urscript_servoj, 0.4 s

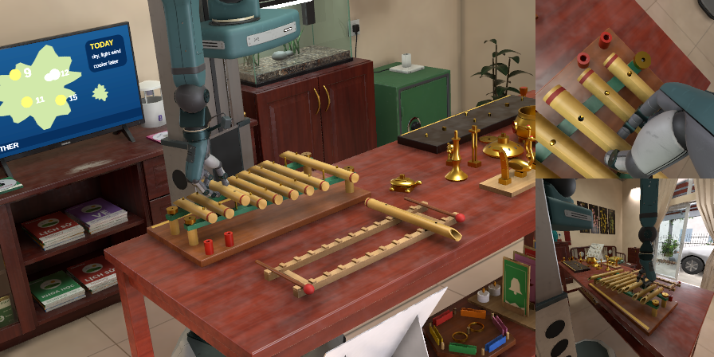R joints 66 59 118 3 38, 229 -304 896, 15 58 -80, -20 -77 -60, 8, tips 15 30 124, 15 63 125, 7 44 63. Torso joints 857. Base. Camera 1426 -1499 1551, -61 70 -36, 77 63 -10
servoj([1.1563, 1.0317, 2.0638, 0.0480, 0.6656])
rq_move(233)
set_thumb([0.015, 0.030, 0.124])
set_index([0.015, 0.063, 0.125])
set_middle([0.007, 0.044, 0.063])
set_torso([0.857])
set_base([0.000, 0.000, 0.0000])

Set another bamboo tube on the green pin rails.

servoj([1.1562, 1.0377, 2.0606, 0.0437, 0.6658])
rq_move(255)
set_thumb([0.016, 0.048, 0.119])
set_index([0.018, 0.046, 0.119])
set_middle([0.007, 0.045, 0.063])
set_base([0.000, 0.000, -0.0006])
